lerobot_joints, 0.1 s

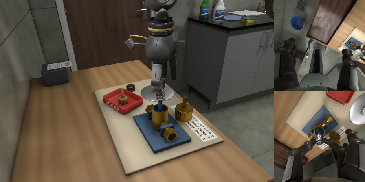R joints -18 129 13 118 -63 28 -71, 425 -417 164, 0 1 -100, -89 -46 0, 17, tips 0 -19 145, 23 78 145, 0 16 146, -23 78 145. L joints 147 -12 -142 61 -67 78 -118, 557 -11 392, 0 0 -100, 0 -100 0, 126, tips 0 76 145, 23 -74 147, 0 -74 147, -23 -74 147. Torso joints 698. Camera 794 -105 428, -58 -65 -50, -72 69 -5
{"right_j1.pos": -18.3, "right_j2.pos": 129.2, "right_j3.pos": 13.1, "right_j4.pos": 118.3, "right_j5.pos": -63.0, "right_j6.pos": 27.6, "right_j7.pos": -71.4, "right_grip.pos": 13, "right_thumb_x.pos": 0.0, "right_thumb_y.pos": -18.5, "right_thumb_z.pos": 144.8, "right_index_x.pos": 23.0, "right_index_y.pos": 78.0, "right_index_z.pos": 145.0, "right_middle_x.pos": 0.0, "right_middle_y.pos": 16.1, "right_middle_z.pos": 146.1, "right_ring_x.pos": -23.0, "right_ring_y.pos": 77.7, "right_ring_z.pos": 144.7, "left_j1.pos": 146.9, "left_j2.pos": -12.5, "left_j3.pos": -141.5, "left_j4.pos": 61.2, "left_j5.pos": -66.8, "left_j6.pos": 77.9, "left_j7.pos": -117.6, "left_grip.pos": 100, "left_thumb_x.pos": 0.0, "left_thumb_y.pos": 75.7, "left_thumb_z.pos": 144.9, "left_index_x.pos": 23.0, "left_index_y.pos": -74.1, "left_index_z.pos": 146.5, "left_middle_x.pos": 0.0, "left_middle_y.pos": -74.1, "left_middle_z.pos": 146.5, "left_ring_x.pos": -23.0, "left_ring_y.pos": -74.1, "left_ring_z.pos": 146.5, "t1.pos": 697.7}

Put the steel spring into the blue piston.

{"right_j1.pos": -19.6, "right_j2.pos": 128.7, "right_j3.pos": 12.8, "right_j4.pos": 118.3, "right_j5.pos": -62.2, "right_j6.pos": 26.2, "right_j7.pos": -71.2, "right_grip.pos": 2, "right_thumb_x.pos": 0.0, "right_thumb_y.pos": -9.9, "right_thumb_z.pos": 142.0, "right_index_x.pos": 23.0, "right_index_y.pos": 77.8, "right_index_z.pos": 145.2, "right_middle_x.pos": 0.0, "right_middle_y.pos": 3.4, "right_middle_z.pos": 141.3, "right_ring_x.pos": -23.0, "right_ring_y.pos": 77.8, "right_ring_z.pos": 144.6, "left_j1.pos": 146.8, "left_j2.pos": -12.5, "left_j3.pos": -141.6, "left_j4.pos": 61.2, "left_j5.pos": -66.8, "left_j6.pos": 78.0, "left_j7.pos": -117.6, "left_grip.pos": 100, "left_thumb_x.pos": 0.0, "left_thumb_y.pos": 75.7, "left_thumb_z.pos": 144.9, "left_index_x.pos": 23.0, "left_index_y.pos": -74.1, "left_index_z.pos": 146.5, "left_middle_x.pos": 0.0, "left_middle_y.pos": -74.1, "left_middle_z.pos": 146.5, "left_ring_x.pos": -23.0, "left_ring_y.pos": -74.1, "left_ring_z.pos": 146.5, "t1.pos": 697.7}
